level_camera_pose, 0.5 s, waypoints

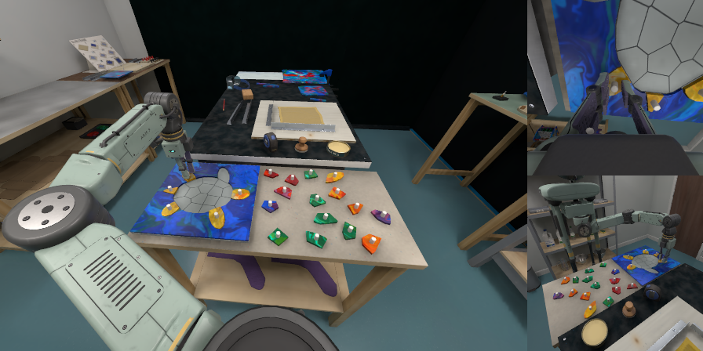R -282 454 527, 0 100 0, 2 0 -100, 20. Base. Camera 494, 0 67 74, 100 0 0
R430614382500600500502500400020 B500500500

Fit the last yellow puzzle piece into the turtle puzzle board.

R433607382500600500502500400026
